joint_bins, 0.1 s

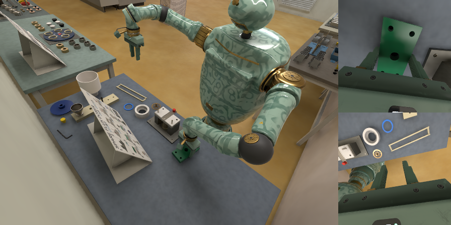R joints 126 73 -105 109 144 -122 63, 429 -390 327, 0 0 -100, 26 -97 0, 38. L joints 92 27 -123 112 -130 70 -100, 374 118 27, 0 0 -100, 12 -99 0, 69. Torso joints 307. Base. Camera 730 436 792, -39 -57 -73, -86 50 7

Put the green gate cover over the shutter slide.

128 128 128 128 128 128 128 88 138 131 131 136 135 134 125 138 128 128 128 128
